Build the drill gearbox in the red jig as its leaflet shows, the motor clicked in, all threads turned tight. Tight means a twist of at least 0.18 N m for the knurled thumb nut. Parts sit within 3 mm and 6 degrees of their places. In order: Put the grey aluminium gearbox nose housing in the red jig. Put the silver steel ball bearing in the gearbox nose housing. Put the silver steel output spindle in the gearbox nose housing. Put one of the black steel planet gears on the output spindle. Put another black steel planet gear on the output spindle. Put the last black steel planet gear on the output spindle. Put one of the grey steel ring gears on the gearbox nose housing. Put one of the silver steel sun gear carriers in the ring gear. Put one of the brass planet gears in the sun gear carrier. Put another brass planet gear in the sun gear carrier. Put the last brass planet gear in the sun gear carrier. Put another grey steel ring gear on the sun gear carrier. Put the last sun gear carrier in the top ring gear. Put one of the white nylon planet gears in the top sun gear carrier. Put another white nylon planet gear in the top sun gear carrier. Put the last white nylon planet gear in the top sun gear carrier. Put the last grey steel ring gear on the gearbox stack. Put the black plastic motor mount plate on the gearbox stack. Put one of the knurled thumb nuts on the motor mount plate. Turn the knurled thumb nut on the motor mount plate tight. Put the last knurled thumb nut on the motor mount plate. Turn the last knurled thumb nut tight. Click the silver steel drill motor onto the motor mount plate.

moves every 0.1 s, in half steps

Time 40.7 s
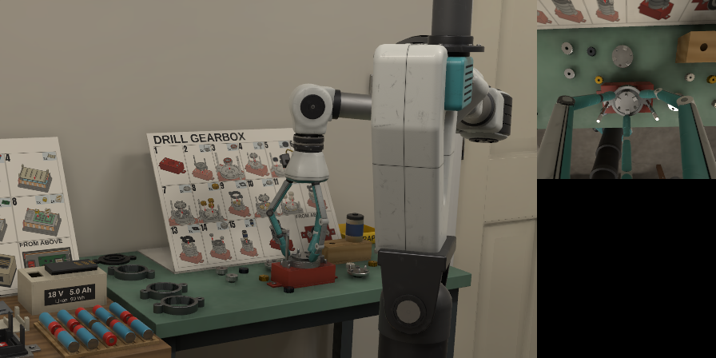C510 R521610663500600500600500500053t500469699i530517699m472517699e609540677

R500490497
R500468497t500499500e500492500
R500442494500502500500t500498500e499494501
R495416485500510500500m500500501e489488509
R492406473500520500500
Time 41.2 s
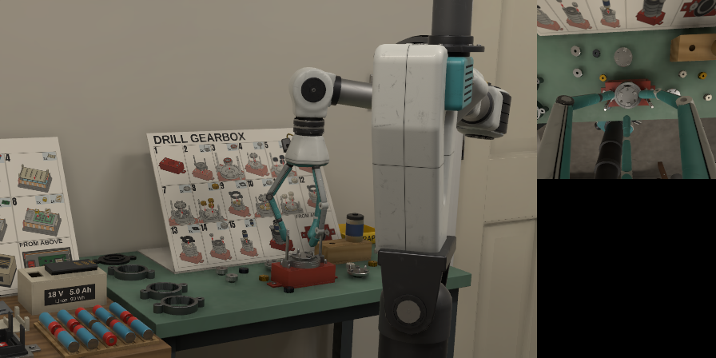C510 R520600662499600500600501497054t500467699i529517699m471517699e608538678

R487428461500532500500
R485460454499538499500
R484490450499542499500
R482506448500544500500
R480524448500544500500
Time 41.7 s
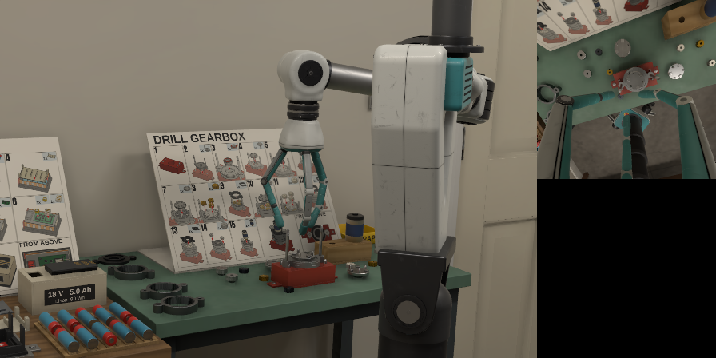C510 R517594652500600500595500468054t500467699i529517699m471517700e600532682

R481542450500544500500
R486570460500536500500
R490588469500526500500
R496584480
R500566489499506501500
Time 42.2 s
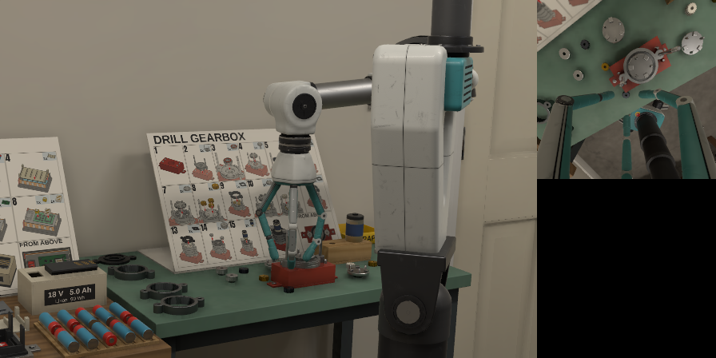C510 R514610646501600501586500449054t500467699i529517699m471517700e591524686

R500542494
R500524497
R500510497
hold
hold
hold
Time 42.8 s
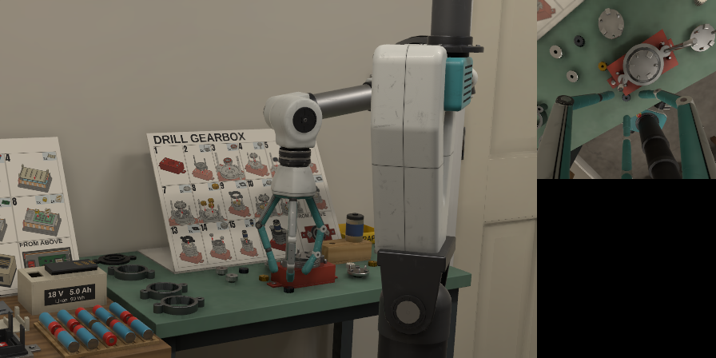C510 R514615646500600500586500448054t500467699i529517699m471517700e591524686

hold
R500508497t500505501i496498501m505496500
R500518497t500510501i491495501m510494500
R498524496t500511500i490494500m511493500
R498524496t500503499i497498499m503498499
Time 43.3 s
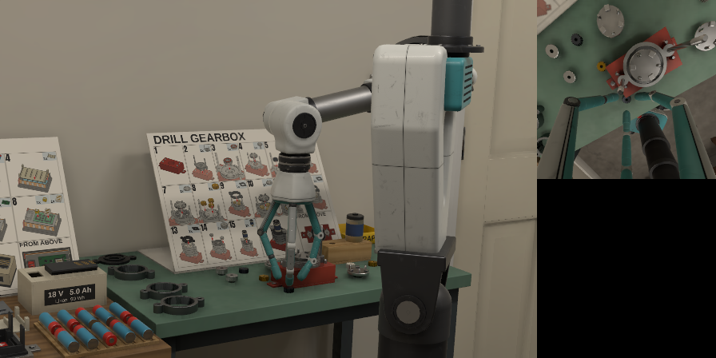C510 R514618646500600500586500449032t500478700i520511700m481511700e589523687

R498522496t500506498i494496498m506496498
R500518497t500503500i496498500m502499500
R501514499t500504500i495497499m505497499
R501510499t500502500i497498499m504498499
R500508497t500500501i499500500m501500500
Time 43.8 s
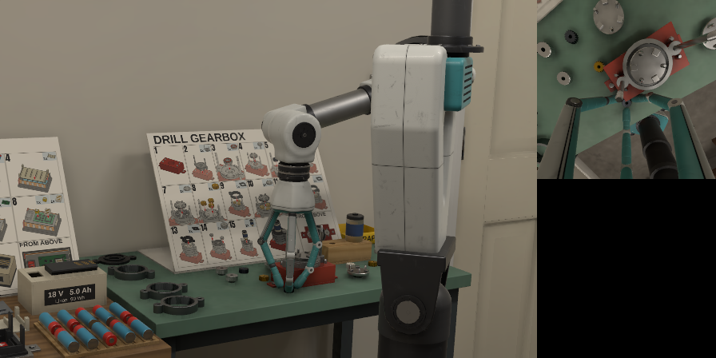C510 R514622646500600500586500448021t500482699i515508698m487508698e587522687

Rt500502500i497498500m503499500
R500502497t500499501i501501502m497502502
Rm497501501
hold
Rt500499500i502501500
hold
Ri502502500
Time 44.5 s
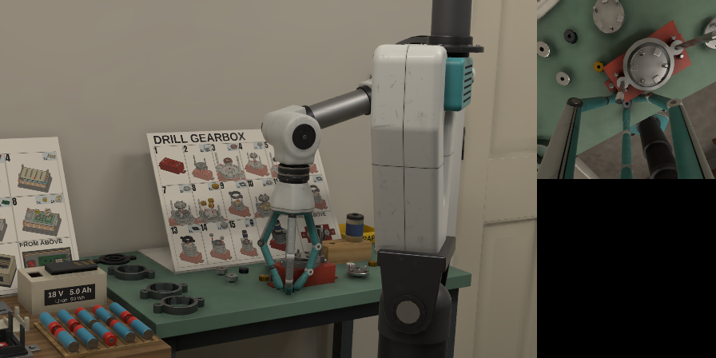C510 R514622646500600500586500448025t500481700i516509699m484509699e587521688

Rt500505500i496498500m504498500
Ri496498500
Rt500505500m504498500
Rt500503499i497498499m503498499
Rt500504498i495497498m505497498
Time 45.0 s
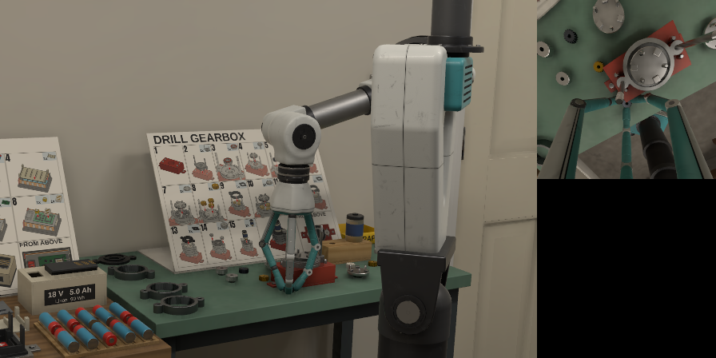C510 R514622646500600500586500448015t500487699i512507699m487507699e587522688

Rm505497498
hold
R501496496t500503500
R501480496
R500454497
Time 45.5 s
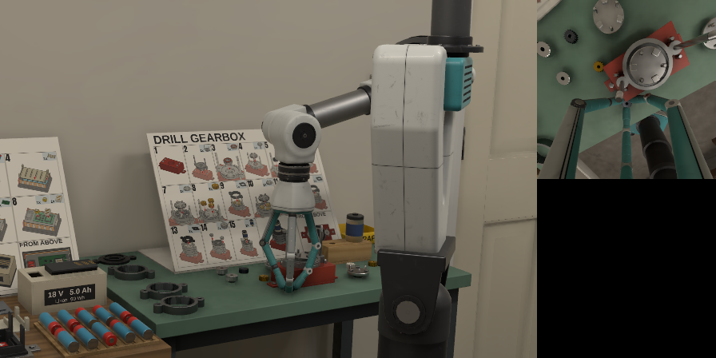C510 R514621646500600500586500449014t500488699i512507699m488507699e587522687

R501422499
R501394501e543546483
R506378508501498499500e542548484
R509374517501494499500e533548485
R518394533501488499500e540556480
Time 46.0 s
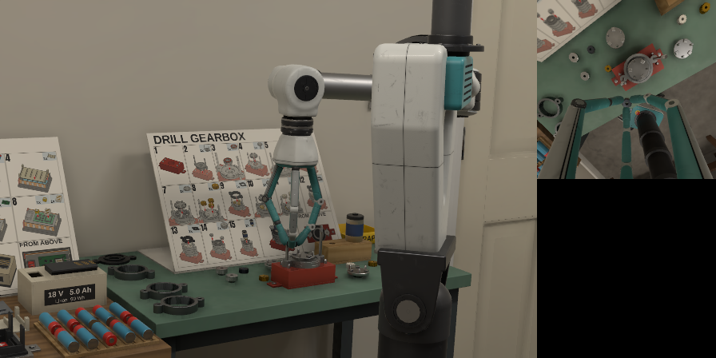C510 R515598648500600500587500450014t500488699i512507699m488507699e595529685

R529430554500482500500e554570468
R534470561500482500500
R529500548500486500500
R517514529501490499500
R508516512
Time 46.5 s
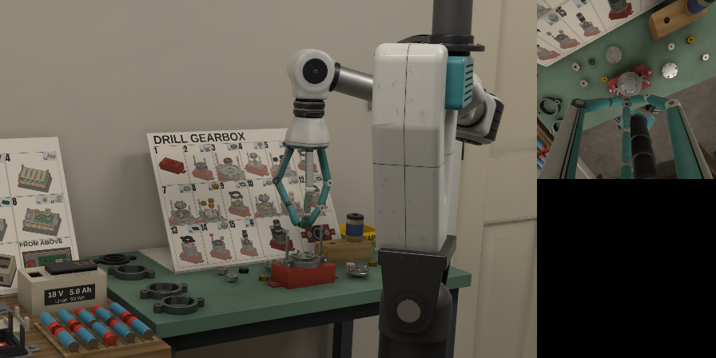C510 R520594658499600500592501460014t500488699i512507699m488507699e604541679

R503512503
hold
hold
hold
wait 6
R496508513
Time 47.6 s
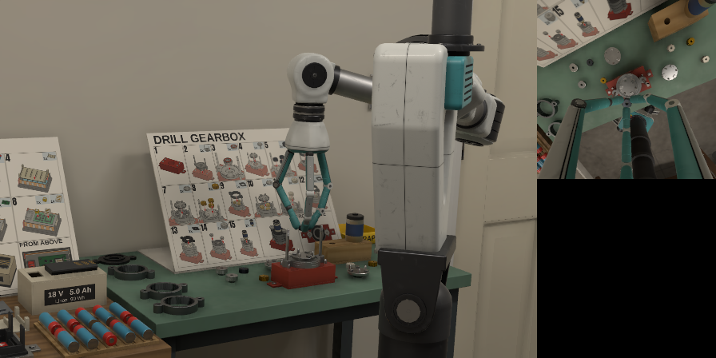C510 R520595659500600500592500460014t500488699i512507699m488507699e604542679

R493518529
R490534540
R490542540
R494542530
R496534516
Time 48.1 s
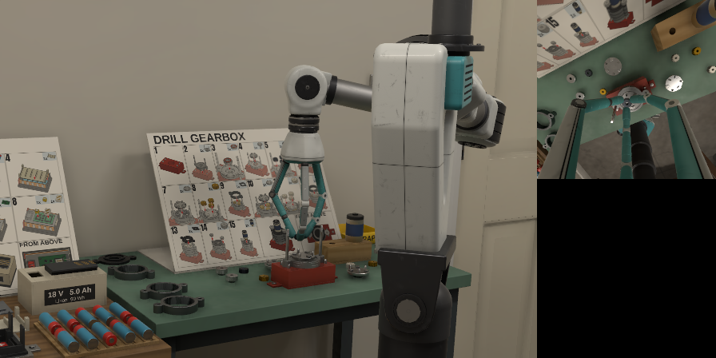C510 R518602666500600500592500460014t500488699i512507699m488507699e605543678

R499524504
R499516499
R500510497
R500508497
R503508497
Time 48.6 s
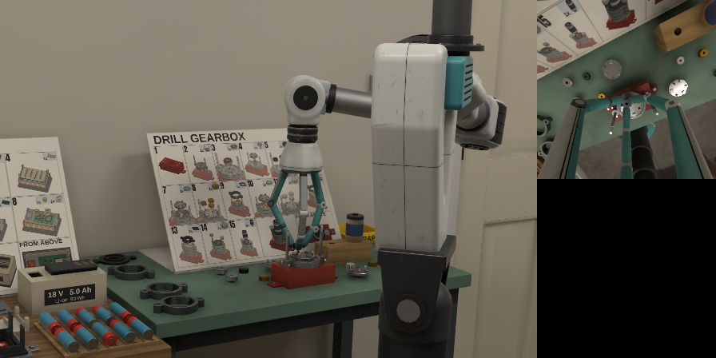C510 R518606667500600500592500460014t500488699i512507699m488507699e606544677

R503506497
hold
hold
hold
Ri497499500m503499500
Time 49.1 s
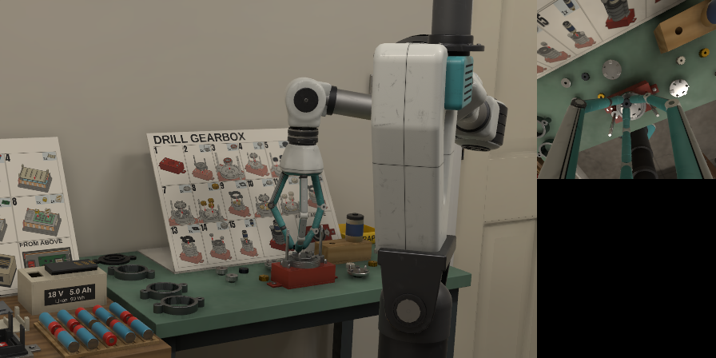C510 R518607667500600500592500460014t500487699i512507699m488506699e606544677

Rt500501500i499500500m501500500
Rt500499500i501500500m499500500
Rt500498500i501500500m499500500
Rt500498500i502501500m498501500
Rt500498500i502502500m498501500
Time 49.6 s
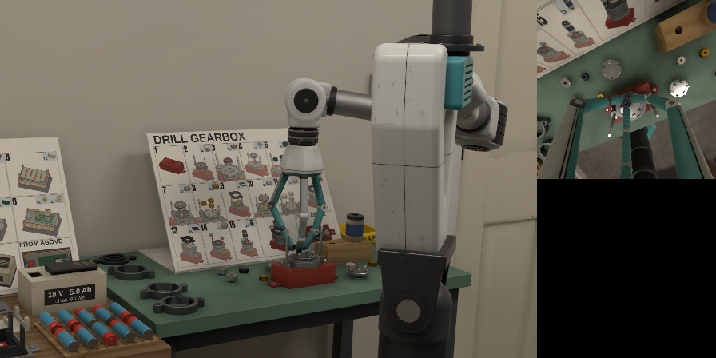C510 R518608667500600500592500460017t500485700i513507699m487507699e606544677

Rt500498500m498502500
Rt500497500m499501500
Ri501500500m499501500
Rt500498500i501500500
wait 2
R500490497
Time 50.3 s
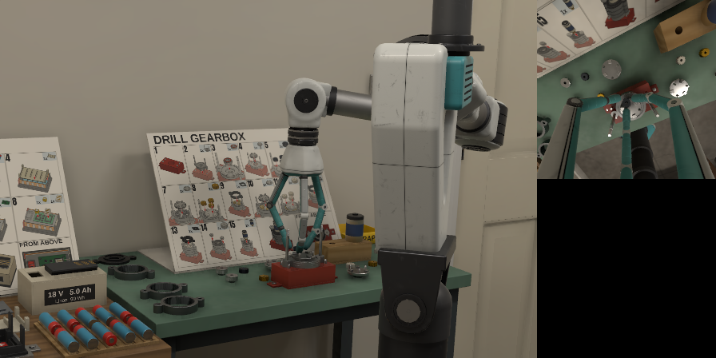C510 R518608667500600500592500460024t500481700i516509699m484509699e606544677

R500470497m499501501
R494448500500504500500i501501501
R473430505500512500500
R447426513500520500500
R420448522500530500500
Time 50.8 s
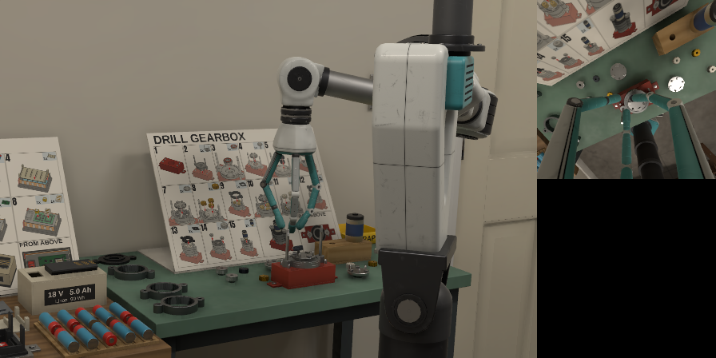C510 R513596669500600500588500453026t500481700i517510700m483510700e601539681

R402480526500536500500
R399518527500538500500
R406548525500536500500e405382529
R430572520501528501500
R454586512500518503500
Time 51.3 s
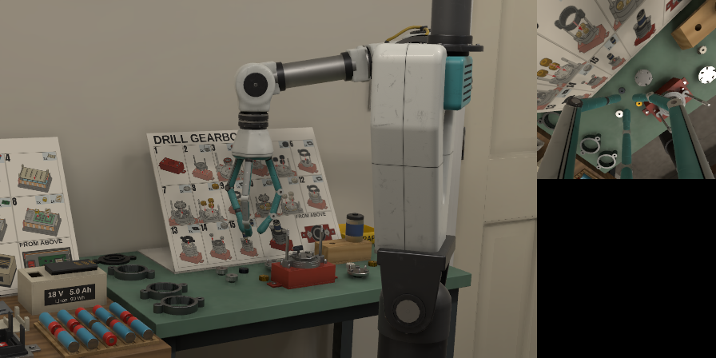C510 R494603674501600500574499433026t500481700i517510700m483510700e580512689

R479576505
R494558500500504503500
R500534497
R501520496
hold
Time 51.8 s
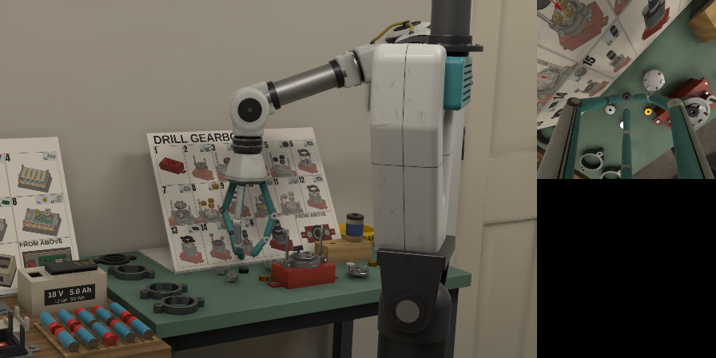C510 R491614675500600500572500431026t500481700i517510700m483510700e573509689

hold
hold
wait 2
R501514499
R501532499
R501538499
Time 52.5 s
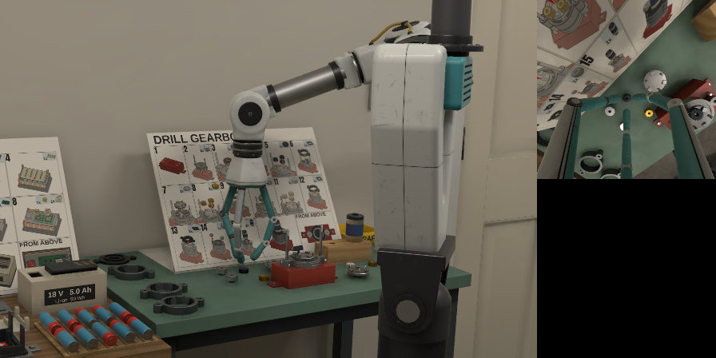C510 R491617675500600500572500431026t500481700i517510700m483510700e572509689

R501534499
R501522499e489494500
R503514497e487490499
hold
hold
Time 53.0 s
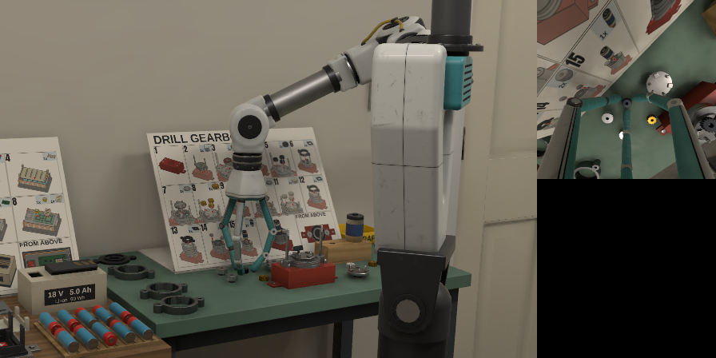C510 R491622675500600500572500431026t500481700i517510700m483510700e569507689

hold
hold
Rt500505500i495497500m505497500
hold
Rt500505500
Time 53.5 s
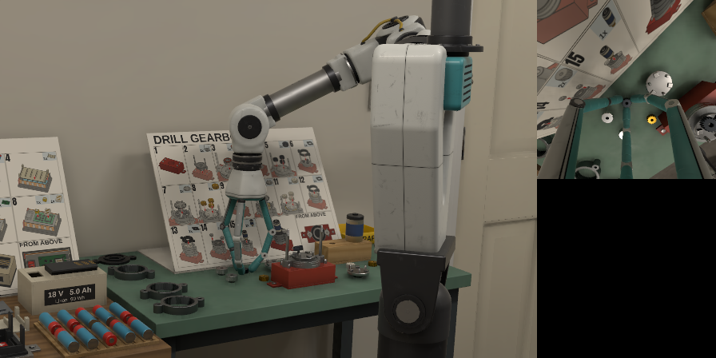C510 R492622675500600500572500431017t500486700i513507700m487507700e569507689

R501496499t500505499i494497498m506496498
Rt500501500i498499500m502499500
Rt500501500
Ri498499500m501499500
R501492496i498499499m502499499
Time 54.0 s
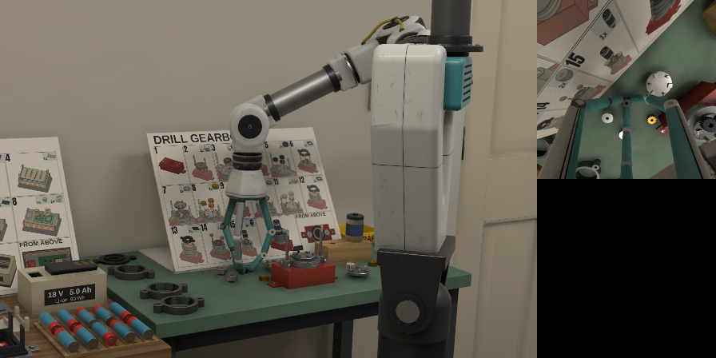C510 R492622675500600500572500431015t500486700i512507700m488507700e569507689

R504468496
R507440493i497499499
R521410486500504500500i497499499
R536394476500508500500t500502499m502498499
R557394465500514500500
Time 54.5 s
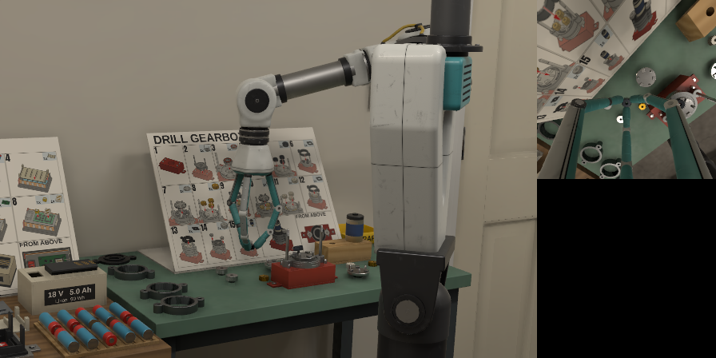C510 R495607673499600500570501429015t500487700i512507700m488507700e579511689

R573402456500518500500e595624479
R589416448500522497500m503498499
R597430445500524497500
R598450444500526497500i497498499e568614456
R593472447501524499500i496498498e568578456
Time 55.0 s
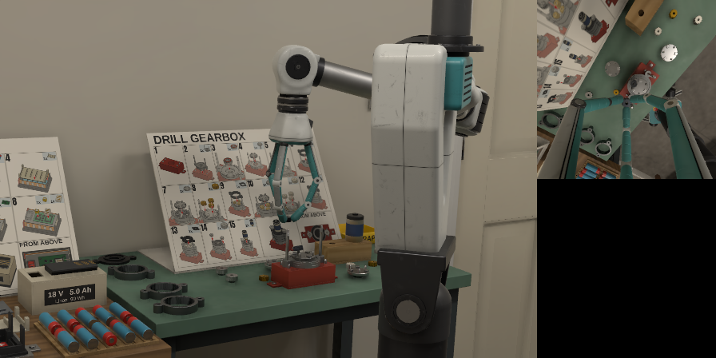C510 R514591662499600500557501418015t500487699i512507700m488507700e597538682

R568500459501518496500m504498498e558538469
R542520476e542514479
R517524488500504497500t500503500e525504488
R505520494e517502491
Rt500504499i495497499m505498499
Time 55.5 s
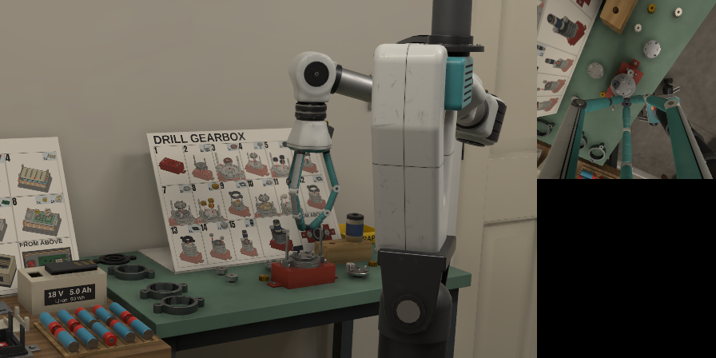C510 R521595658500600500552500415014t500487700i512507699m488507699e605542678

Rt500504498i495497498m505497498
Rt500503499i496498499m504498499
Rt500502499i497498499m503498499
Rt500503499i495498498m504497498
Rm505497498
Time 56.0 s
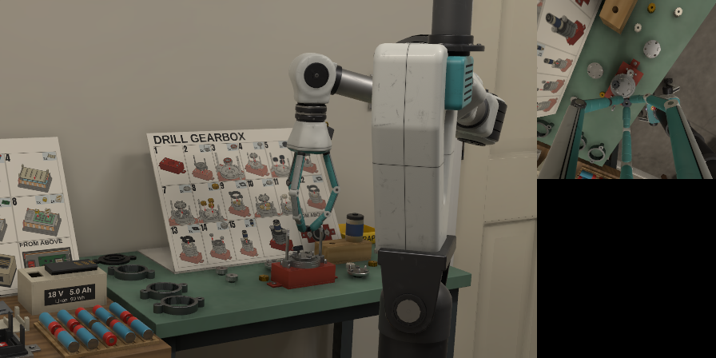C510 R521595658500600500552500415014t500487699i512507699m488507699e605541678

hold
hold
hold
R509510508
R518522519500502500500
R524536525
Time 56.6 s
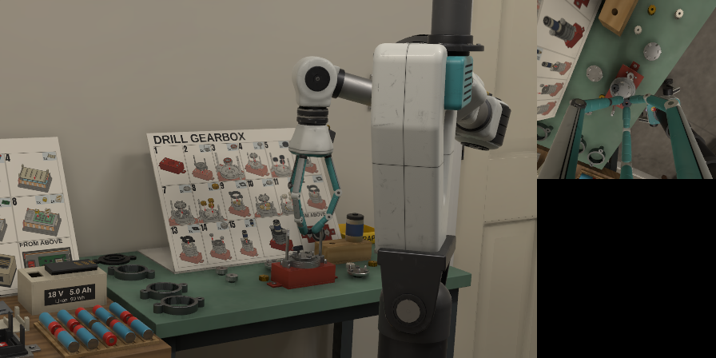C510 R523598660500600500552500414014t500487699i511507699m488507699e607543677

R525544523
R516542515
R509532505
R503520500
R500514497
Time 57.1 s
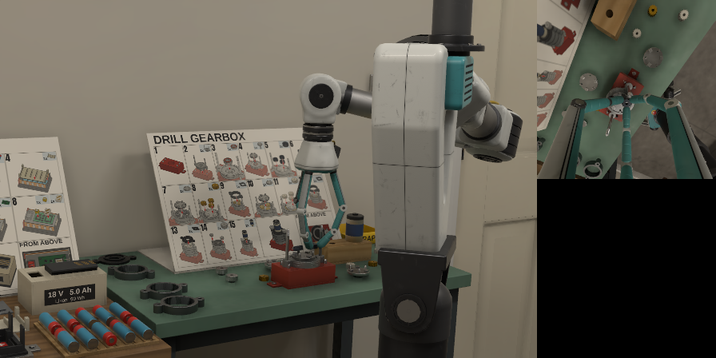C510 R525605663500600500552500414014t500487699i511507699m488507699e612549672

R500510497
R500508497
R501508499
R503506497
hold
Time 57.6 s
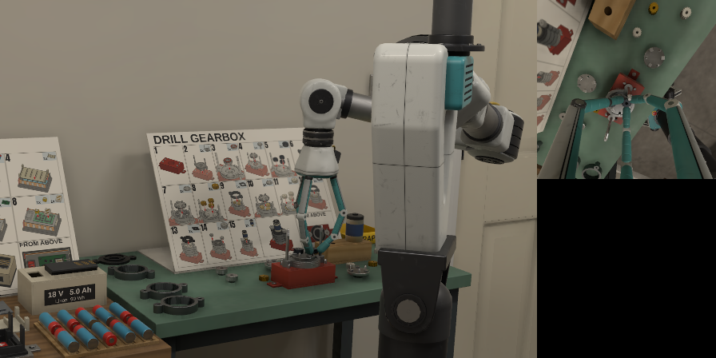C510 R526607663500600500552500414014t500487699i511507699m488507699e613549672

hold
R500498497
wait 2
Rt500502499i497499499m502498499
Rt500499500i499500500m500500501
Ri501500500m499501500
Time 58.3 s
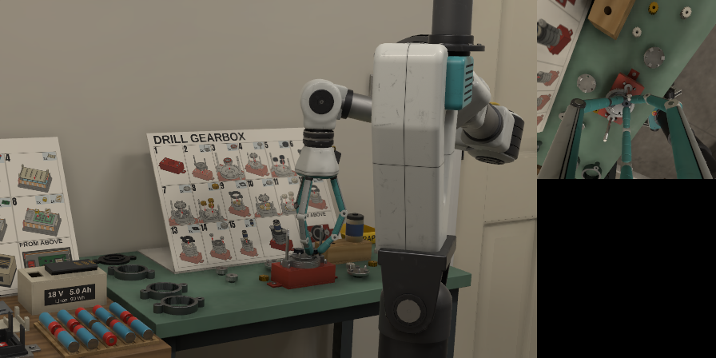C510 R526608663500600500552500414015t500486699i512507699m488507699e613549671

Rt500498500i502501500m498501500
Rt500498500i502501500m498502500
Rt500497500i503502500m497502500
Rt500497500m497502500
Rm497502500
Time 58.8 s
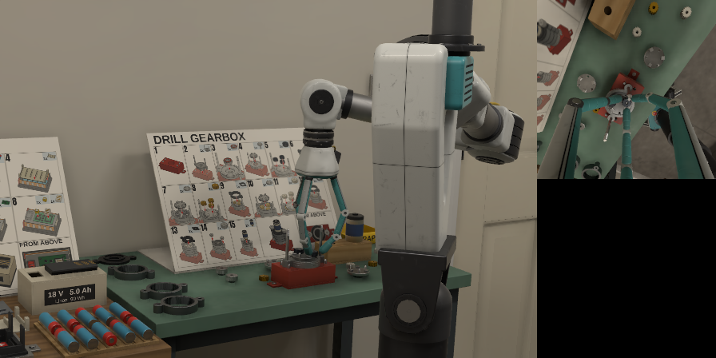C510 R526608663500600500552500414023t500482699i516509699m484509699e613549672

Rm498501500
Rm499500500
hold
R500496497
R500480497
R500454497m501500500
R506424500t500499500e498484509
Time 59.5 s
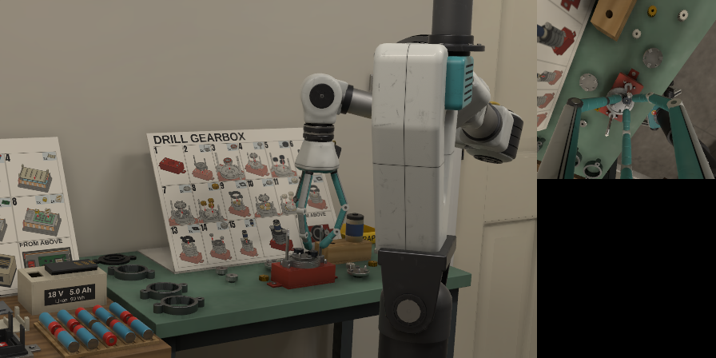C510 R526603663500600500552500414024t500482699i516509699m484509699e612549672

R513398504e499464513
R535412518m500500501e522484493
R564456537e554522457
R590502553i501500500e579554423
R607528561e590558406
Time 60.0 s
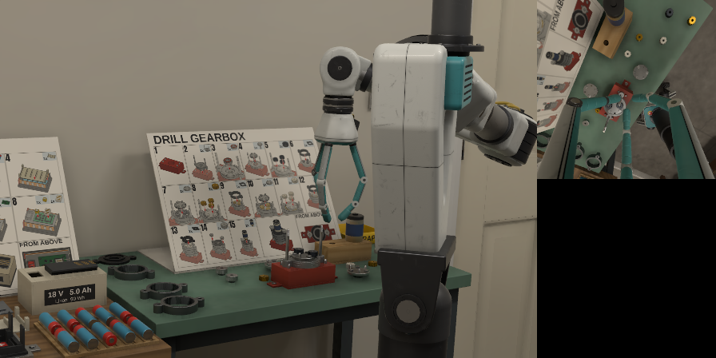C510 R537593671499600500552500414025t500481699i516509699m484510700e618549668

R610536564
R609538565
R606538565
R607538564
R607536564
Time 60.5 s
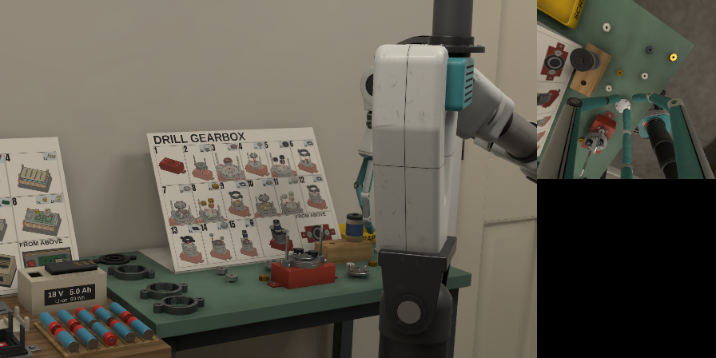C510 R560601685499600499552500414025t500481699i517509699m484510700e634557648

R609536565
R606536565e532506445
R602536564e524510454
R583538552
R554538533
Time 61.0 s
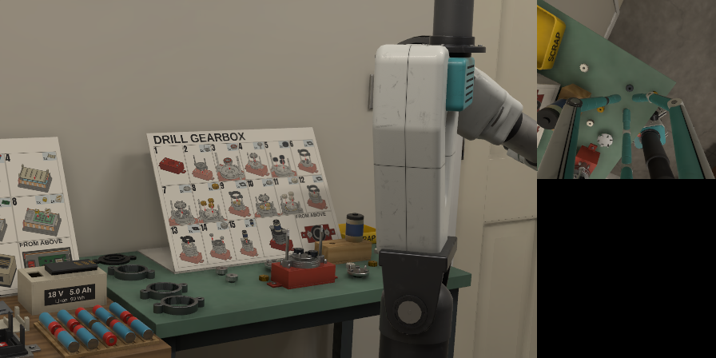C510 R582610698499600499552500414025t500481699i517509699m484510700e642559636

R527534514
R509524505
R501514501
hold
hold
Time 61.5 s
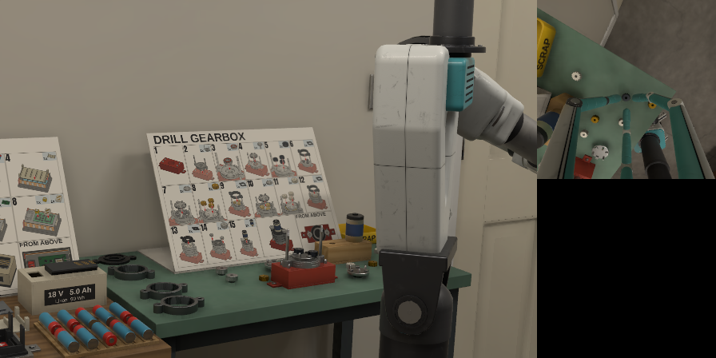C510 R584614700500600500552500414025t500481699i517509699m484510700e642560634

hold
hold
hold
hold
R497498497
R496498499
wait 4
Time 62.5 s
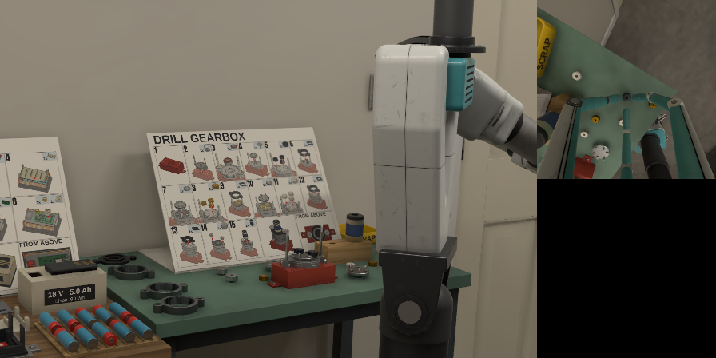C510 R584614700500600500552500414025t500481699i517509699m484510700e642560634

R497514497500498500500
R496532499
R497538500
R497534500
R499522499
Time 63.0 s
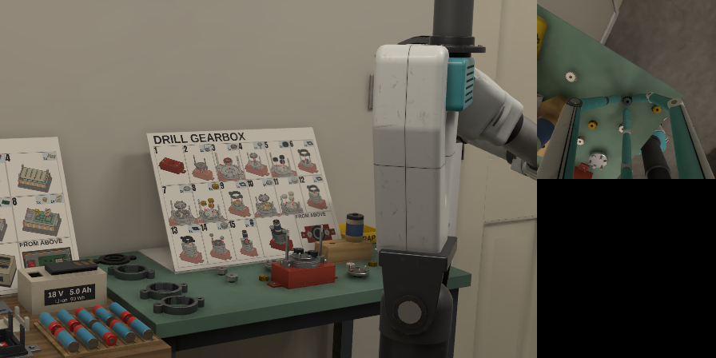C510 R583621700500600500552500415025t500481699i517509699m484510700e642561633

R499514499
hold
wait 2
Rt500502500i498499500m503498499
Rt500504500i496498500m505497500
Rt500504500i496498500
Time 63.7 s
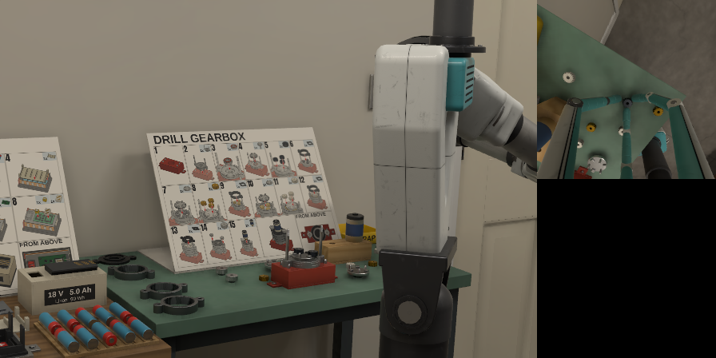C510 R583622700500600500552500415020t500483699i515508699m487508699e642562633

Rt500501500i499500500m500499500
Rt500503499i495497498m505497498
hold
Rt500503499i495497498m505497498
Rt500503499i496498499
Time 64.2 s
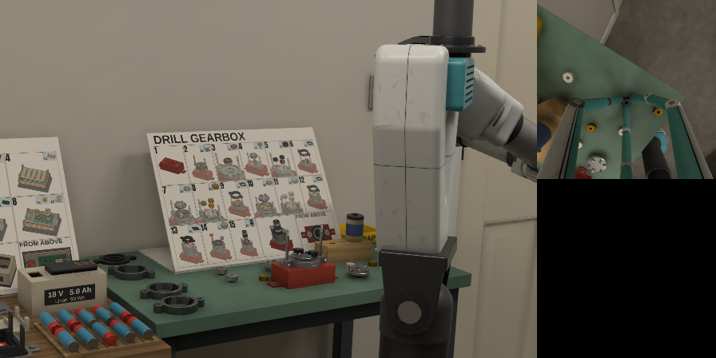C510 R583622700500600500552500415014t500486699i512507699m489506699e642562633

hold
hold
R497492497
R496468496
R488440492
